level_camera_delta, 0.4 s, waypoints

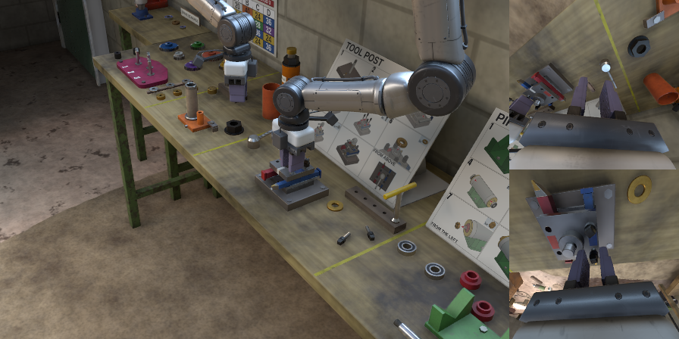R 83 714 1120, 0 100 1, 58 1 -82, 20. L -47 639 1332, 0 100 -1, 14 1 99, 24. Base. Camera 818, 0 55 84, 100 1 0

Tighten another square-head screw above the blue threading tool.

R500500500500501500488 L500500500500500499500 B500500500
